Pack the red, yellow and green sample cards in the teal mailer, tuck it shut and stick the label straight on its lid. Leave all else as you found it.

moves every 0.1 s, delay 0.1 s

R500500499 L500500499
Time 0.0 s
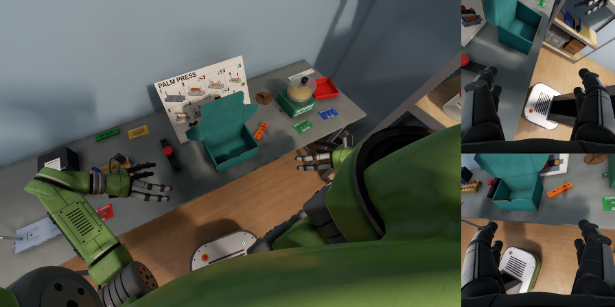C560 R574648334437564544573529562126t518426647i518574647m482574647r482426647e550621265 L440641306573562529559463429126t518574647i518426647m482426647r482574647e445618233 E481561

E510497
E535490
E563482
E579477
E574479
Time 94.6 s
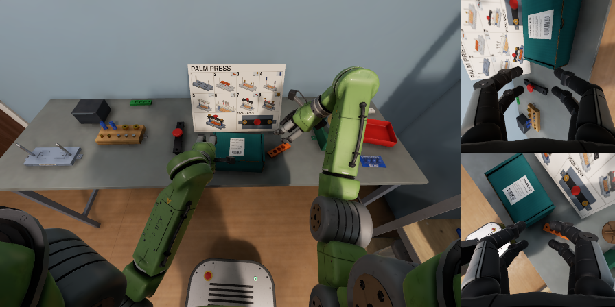C554 R546616359461588526556500583036t518474647i518526647m482526646r482474646e557598277 L482622342505570572495572431049t518533647i518467646m482467647r482533647e445614237 E503554

hold
hold
hold
hold
hold
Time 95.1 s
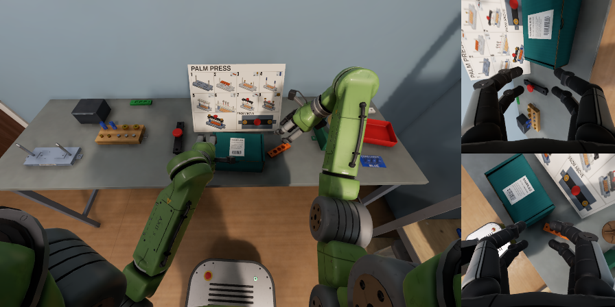C554 R546616359461588526556500583036t518474647i518526647m482526646r482474646e557598277 L482622342505570572495572431049t518533647i518467646m482467647r482533647e445614237 E503554

done
